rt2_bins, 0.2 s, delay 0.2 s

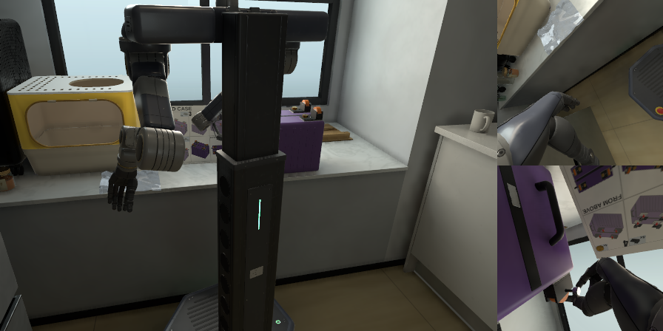R 569 -316 968, 1 -91 41, 85 -20 -48, 4, tips 15 34 124, 16 60 125, 7 44 65, -10 43 57, -22 41 52. L 127 306 814, -44 26 -86, -90 -4 44, 96, tips 15 12 123, 21 -106 124, 4 -106 125, -13 -107 122, -28 -104 102. Base. Camera -862 444 1392, 79 -46 -41, -50 -87 3

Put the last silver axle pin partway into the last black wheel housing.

0 128 127 128 128 128 128 255 128 129 128 128 128 128 128 128 128 128 128 128 128 128 128 128 128 128 128 128 128 0 128 128 128 128 128 128 128 128 128 128 128 128 128 128 128 128 128 128
